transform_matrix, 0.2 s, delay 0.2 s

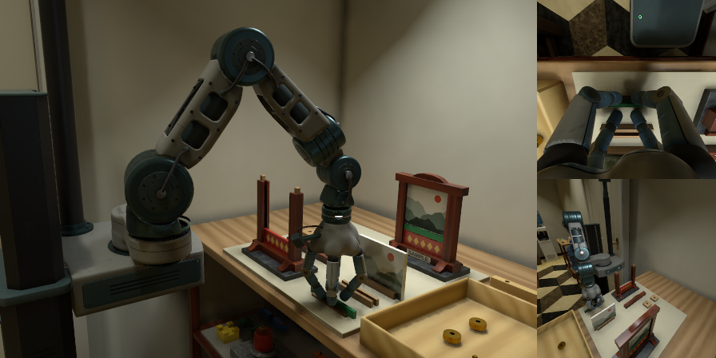R 374 -253 42, 0 0 -100, 71 71 0, 27, tips 0 -23 158, 24 0 158, 0 23 158, -23 0 157. Camera -208 -904 482, 53 82 -22, 84 -54 1
matrix: -0.706 0.708 0.000 0.374 0.708 0.706 -0.003 -0.253 -0.002 -0.002 -1.000 0.042; gripper: 0.027; thumb: 0.000 -0.023 0.158; index: 0.024 0.000 0.158; middle: 0.000 0.023 0.158; ring: -0.023 0.000 0.157

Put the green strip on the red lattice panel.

matrix: -0.706 0.708 0.000 0.374 0.708 0.706 -0.003 -0.253 -0.003 -0.002 -1.000 0.034; thumb: 0.000 -0.023 0.157; index: 0.023 0.000 0.158; middle: 0.000 0.022 0.158
